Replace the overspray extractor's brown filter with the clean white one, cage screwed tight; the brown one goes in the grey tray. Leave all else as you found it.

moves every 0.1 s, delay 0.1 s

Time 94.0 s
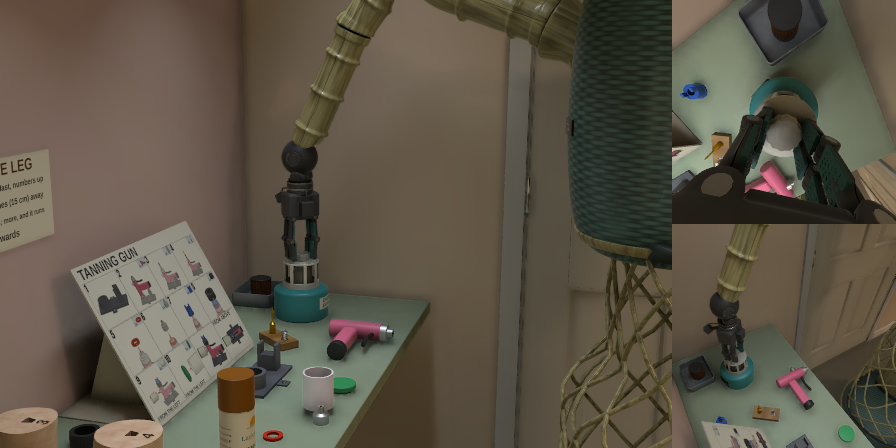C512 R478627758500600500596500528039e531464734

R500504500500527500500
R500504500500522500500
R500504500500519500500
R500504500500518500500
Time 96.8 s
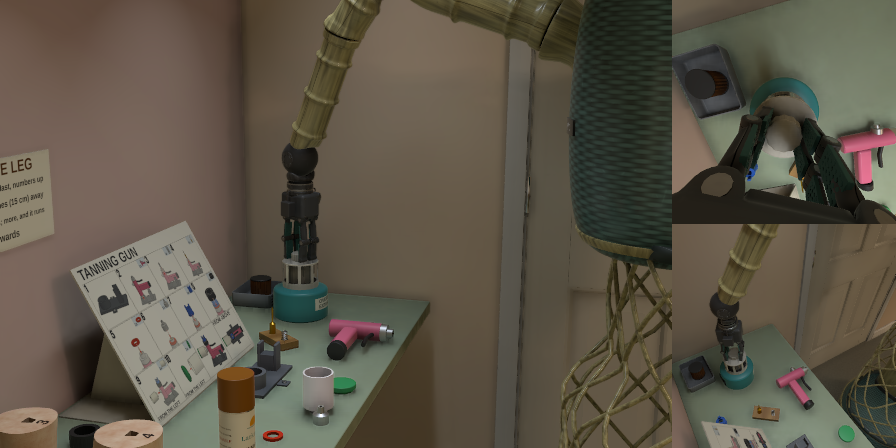C512 R477627758499600500566500425039e523467719

R501514500500508499500
hold
hold
R501508500499505499521
R501503500
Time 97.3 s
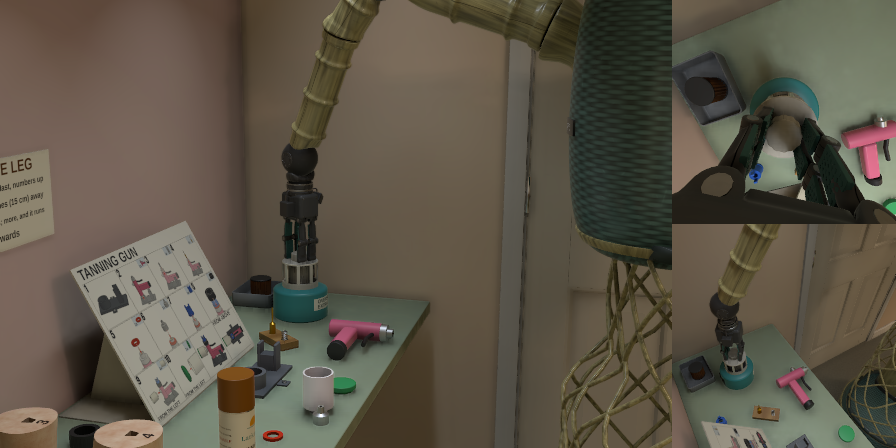C512 R477627758500600500564500423039e523467718

R501501500
R501496499
R501486499
R501476499501501502525
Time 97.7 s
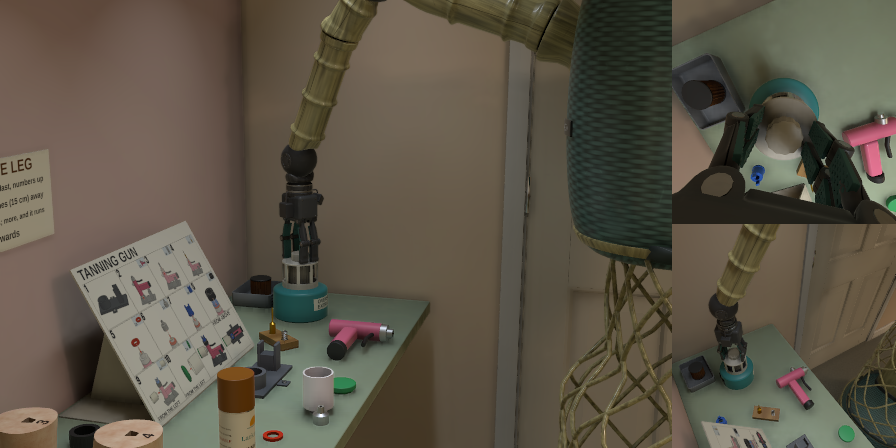C512 R477628759501600499561499421060e523466718

R503465498504501507500
R509459495507500512540
R519461489508500515500
R529470485508500515500
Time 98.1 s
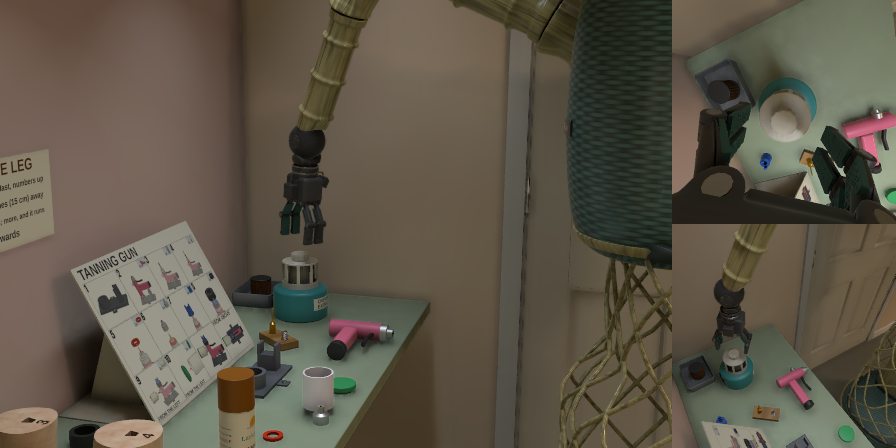C512 R480612757487599506559513420106e534446720

R527482485507500513500
R519491489505500510500
R508497495
R502499498
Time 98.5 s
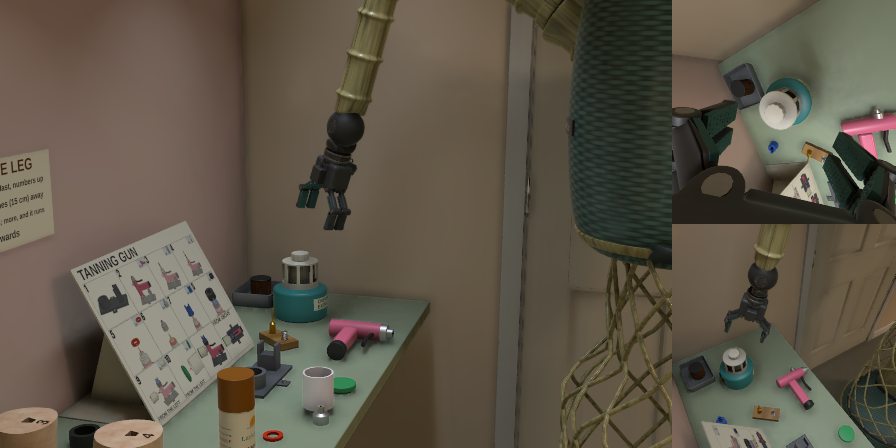C512 R490605753471595515556529422111e544437730

R500500499500500500500
hold
hold
R500500500
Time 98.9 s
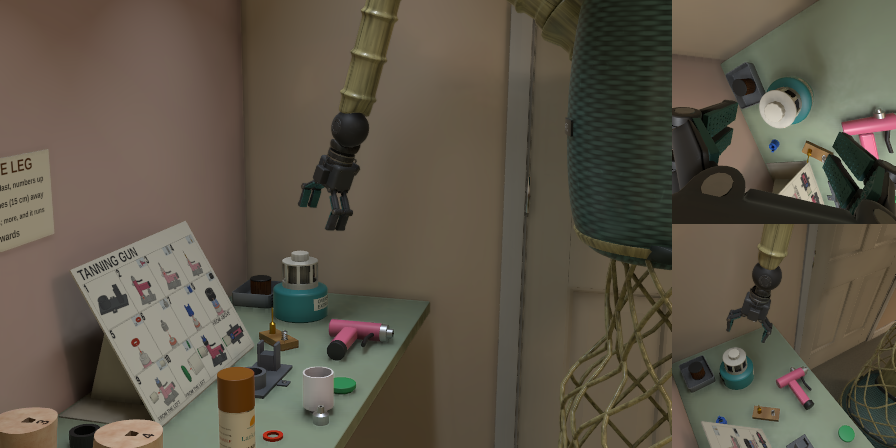C512 R490605752470594515555530422111e545437731

hold
hold
hold
hold
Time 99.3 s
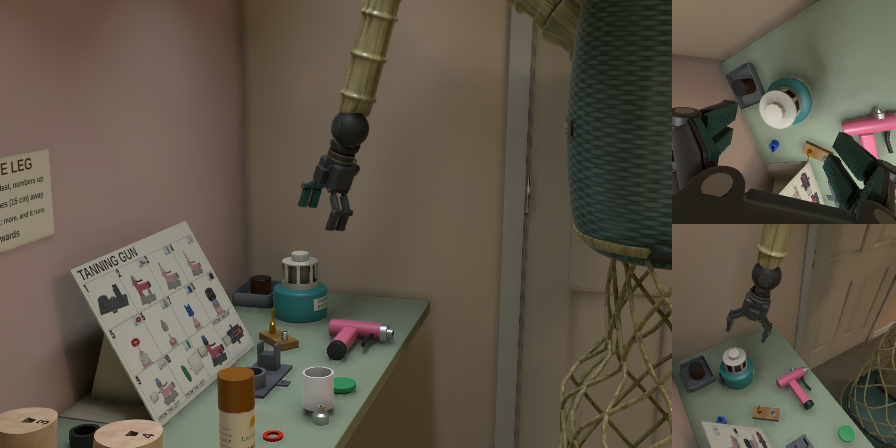C512 R490605752470594515555530422111e545437731

hold
hold
hold
hold
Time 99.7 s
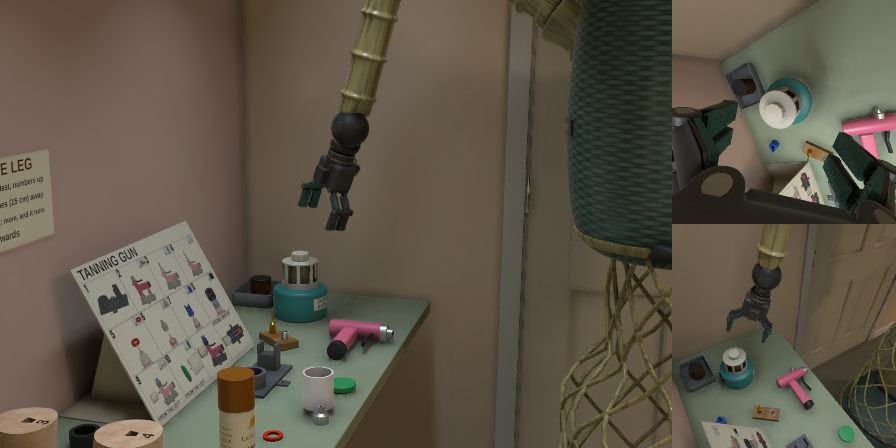C512 R490605752470594515555530422111e545437731

hold
hold
hold
hold
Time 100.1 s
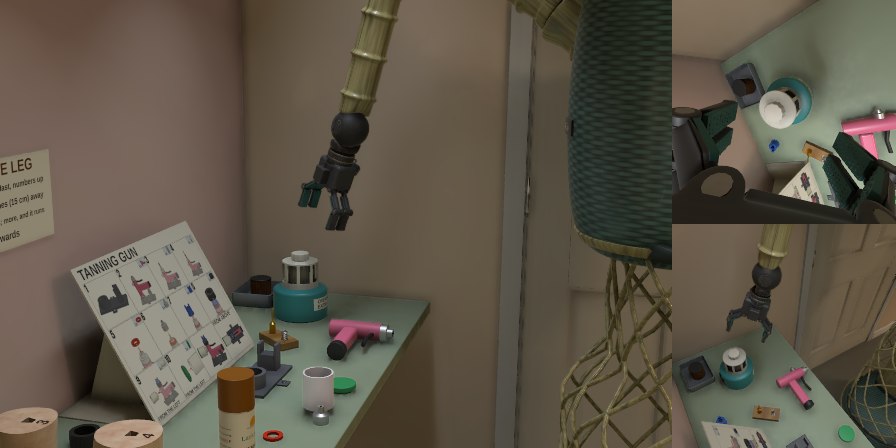C512 R490605752470594515555530422111e545437731

hold
hold
hold
hold
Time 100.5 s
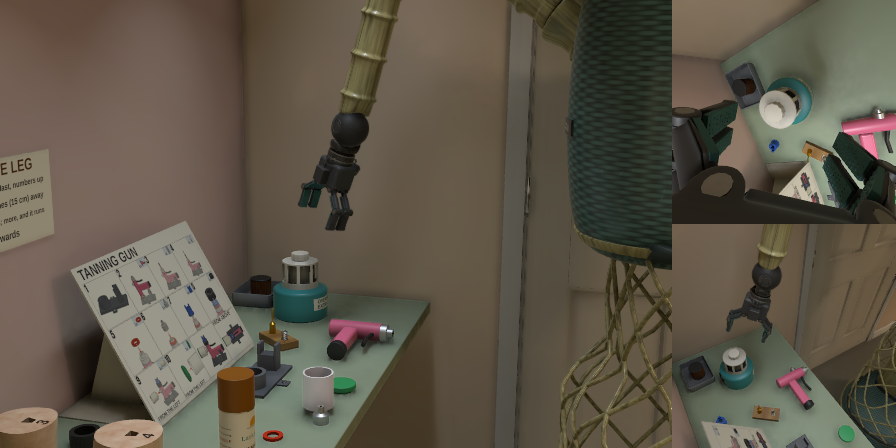C512 R490605752470594515555530422111e545437731

done
